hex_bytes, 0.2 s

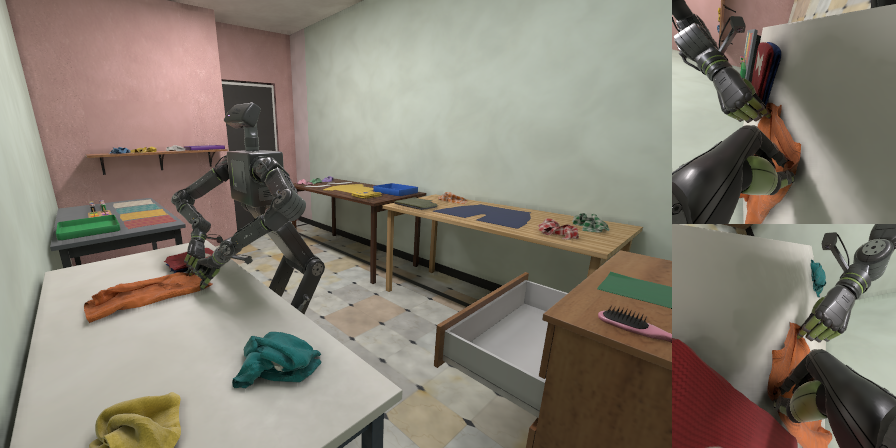R -643 574 1308, -45 83 -33, 60 0 -80, 0, tips 14 38 125, 16 56 127, 6 44 74, -10 40 66, -22 39 60. L -539 574 1180, -45 83 -33, 60 0 -80, 0, tips 15 -40 125, 16 -58 127, 6 -44 75, -10 -40 66, -22 -39 60. Base. Camera 1370, -1 27 96, 100 2 0

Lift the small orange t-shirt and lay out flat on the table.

800800800800800800FFF8098357FB80083C80280080080080080080080080080080C809805800800800FFF80080080080081C801800800800800800800800800800800800800
